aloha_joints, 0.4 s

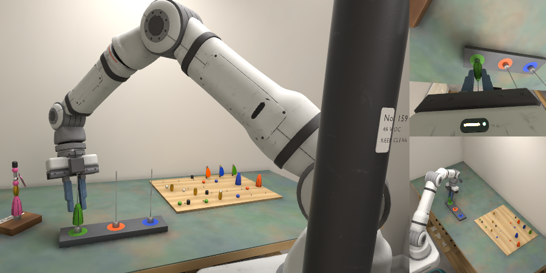R joints -39 48 79 7 72 18, 485 383 85, -32 -10 -94, 31 -95 0, 17. Torso joints 496. Base. Camera -245 342 376, 92 -36 -15, -35 -93 6
[-0.686, 0.834, 1.379, 0.129, 1.249, 0.311, 0.15, 0.496, 0.000, 0.000, 0.000]

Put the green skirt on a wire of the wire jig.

[-0.687, 0.844, 1.382, 0.129, 1.236, 0.310, 0.00, 0.496, 0.000, 0.000, 0.000]
